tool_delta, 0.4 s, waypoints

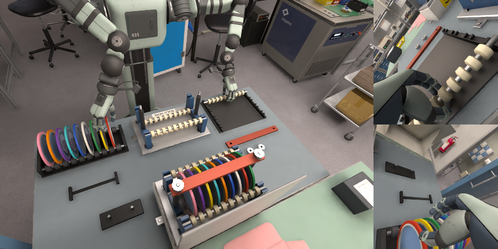R -229 558 437, 0 100 1, -43 1 -90, 32, tips 13 16 105, 20 61 105, 6 62 106, -8 34 55. L 277 711 784, -1 100 0, -42 0 91, 31, tips 12 -17 104, 20 -61 105, 5 -61 105, -8 -34 55. Base. Camera 734, 7 77 63, 100 -9 0

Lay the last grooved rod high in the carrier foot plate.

R500500500500500500501t500500500i500500500m500500500r500500499 L500500501500500501487t500493500i500507500m500508500r500500500 B501500500
